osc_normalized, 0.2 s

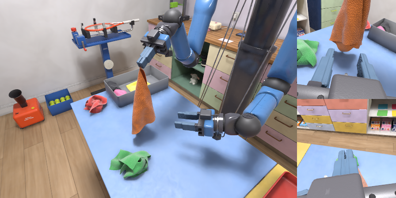R 588 -43 363, 84 31 -44, 34 -94 0, 1. L 516 95 157, 56 -80 -21, -82 -58 0, 44. Base. Camera 850 402 607, -42 -66 -62, -83 56 -3

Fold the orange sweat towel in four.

[0.000, 0.000, 0.000, 0.000, 0.000, 0.000, 1.00, 0.000, 0.000, 0.000, 0.000, 0.000, 0.000, 0.07, 0.000, 0.000, 0.000]
